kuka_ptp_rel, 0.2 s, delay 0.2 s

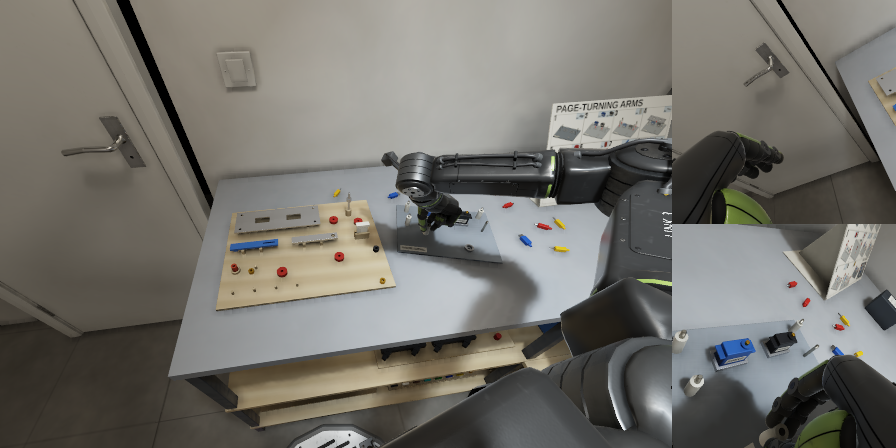R joints 96 65 -112 108 59 -97 130, 436 -425 92, 0 1 -100, 9 -100 -1, 5, tips 15 37 124, 24 57 125, 6 57 125, -10 42 59, -21 41 54. L joints -2 120 34 125 104 -70 51, 378 273 374, 0 0 -100, -100 0 0, 96, tips 15 12 123, 21 -106 124, 4 -106 125, -13 -107 122, -28 -104 102. Torso joints 407. Base. Head -23 46. Camera 96 -32 577, 64 -27 -72, -39 -92 0

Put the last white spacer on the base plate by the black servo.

R: PTP_REL {A1 -0.53, A2 2.44, A3 1.14, A4 -6.15, A5 0.33, A6 0.80, A7 -3.34}
R: GRIP(0.0)
